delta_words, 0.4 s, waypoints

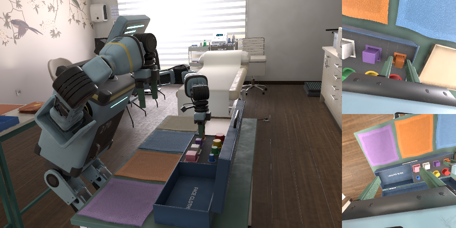R -101 294 1056, 0 100 0, 33 0 95, 106. L 115 560 1329, 0 100 0, 30 0 96, 34. Base. Camera 654, -2 32 95, 100 7 0

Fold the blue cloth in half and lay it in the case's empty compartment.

R right 13 down 41 away 33 cw 11 close 9 L left 3 up 35 away 14 ccw 4 B500500500
